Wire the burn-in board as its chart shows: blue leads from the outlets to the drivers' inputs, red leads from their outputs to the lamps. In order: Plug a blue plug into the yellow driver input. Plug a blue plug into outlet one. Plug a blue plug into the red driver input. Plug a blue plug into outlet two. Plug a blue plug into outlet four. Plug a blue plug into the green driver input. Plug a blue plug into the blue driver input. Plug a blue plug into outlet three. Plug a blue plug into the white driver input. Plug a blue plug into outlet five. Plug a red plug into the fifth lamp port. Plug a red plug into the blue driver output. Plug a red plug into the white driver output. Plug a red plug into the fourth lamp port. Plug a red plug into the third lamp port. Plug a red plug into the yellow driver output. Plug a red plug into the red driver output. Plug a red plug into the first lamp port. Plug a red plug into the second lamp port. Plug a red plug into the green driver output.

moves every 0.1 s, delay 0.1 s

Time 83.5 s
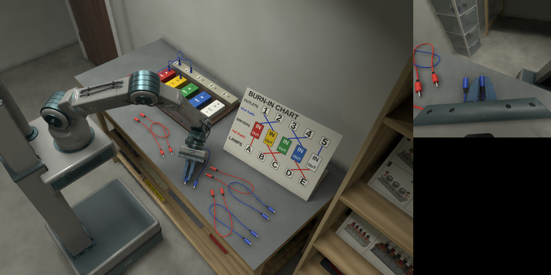C549 R474786443473560425406500534011e445681463

R508466535512517495500
R511467543514520493500
R512470546514521492500
R512472548513521491500e492488500
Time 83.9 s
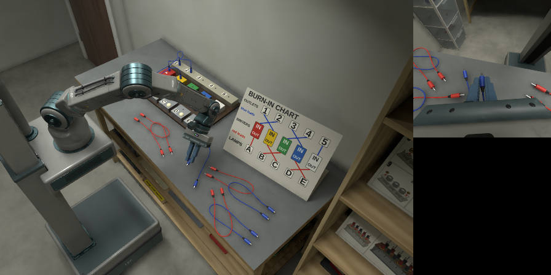C549 R477773458463575445417501556011e440672462

R512474550512521490500e493489501
R512475551511521488500e493488503
R513477551510521488500
R513478551510520487500
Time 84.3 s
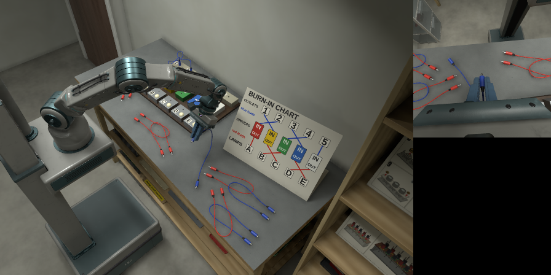C549 R483761479463588470439501579011e437666463

R513480552509520486500
R513481553508521485500
R513482553506521485500
R513483553505520485500e491487517
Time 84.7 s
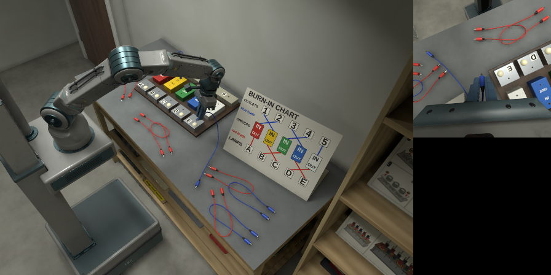C549 R488753501476597491465501594011e433660467

R513484553504520485500e492488520
R514487554503520484500e492489526
R514488555502520484500
R513491555500520484500
